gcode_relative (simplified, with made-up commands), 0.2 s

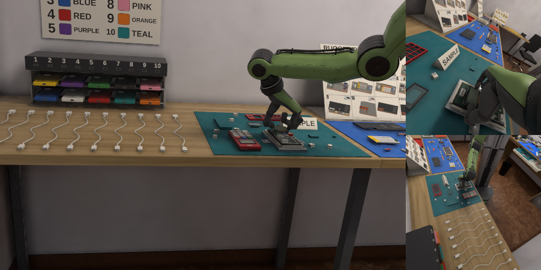R 407 -417 29, 10 -11 -99, -96 -26 -7, 25, tips 16 20 107, 17 74 108, 6 45 64, -10 42 58. Base. Camera 470 706 355, 14 -94 -31, -98 -17 7

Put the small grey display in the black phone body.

G91 G1 X-0.1 Y-0.3 Z-5.5 A0.2 B0.4 C0.0 S9.2
